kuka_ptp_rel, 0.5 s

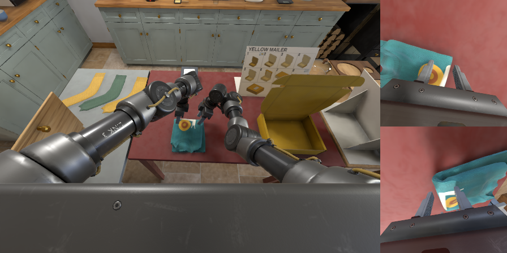R joints 39 -13 20 46 -69 -91 -25, 568 -54 51, -10 38 -92, -99 2 12, 50. L joints 71 -21 -141 18 -69 31 49, 574 71 52, -11 19 -98, 99 -3 -11, 48. Torso joints 866. Base. Head 0 60. Camera 117 0 745, 50 0 -87, 0 -100 0

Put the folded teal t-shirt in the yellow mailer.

R: PTP_REL {A1 -1.09, A2 1.47, A3 -5.07, A4 -0.90, A5 4.32, A6 4.58, A7 -2.16}
L: PTP_REL {A1 0.00, A2 1.48, A3 -1.17, A4 4.16, A5 6.02, A6 0.36, A7 4.83}
